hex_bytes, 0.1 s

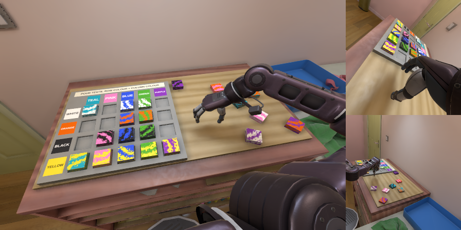R 122 411 328, 0 100 1, -99 -1 11, 61, tips 12 3 105, 20 76 105, 5 76 105, -9 34 55, -18 33 50. Base. Head -31 50. Camera 1376, 0 76 65, 100 0 0

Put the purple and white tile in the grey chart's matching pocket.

8016C68238048038413D9800800800800800800800800800800800800800800800800800800800800
